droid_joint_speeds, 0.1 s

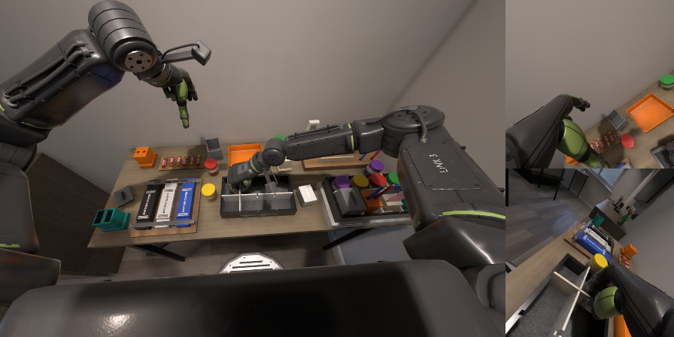R joints 82 26 -114 101 93 -27 -23, 385 28 55, -1 5 -100, 0 100 5, 0, tips 15 38 124, 24 53 125, 6 53 126, -10 43 56, -22 42 51. L joints 87 41 -66 112 61 -97 63, 502 148 326, 0 0 -100, -100 0 0, 96, tips 15 12 123, 23 -106 124, 6 -106 125, -10 -40 67, -21 -39 59. Torso joints 463. Base. Head -3 56. Camera 95 -4 620, 56 -3 -83, -6 -100 0

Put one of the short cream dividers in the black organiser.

[0.01, 0.00, 0.01, 0.01, 0.00, -0.01, 0.01, 0.97, 0.000, -0.030, 0.001, 0.001, 0.017, 0.001, 0.001, 0.027, 0.000, 0.000, 0.000, 0.000, 0.000, 0.000, 0.000, 0.00, 0.00, 0.00, 0.00, 0.00, 0.00, 0.00, 0.00, 0.000, 0.000, 0.000, 0.000, 0.000, 0.000, 0.000, 0.000, 0.000, 0.000, 0.000, 0.000, 0.000, 0.000, 0.000, 0.000, 0.000, 0.000, 0.00, 0.00, 0.00]
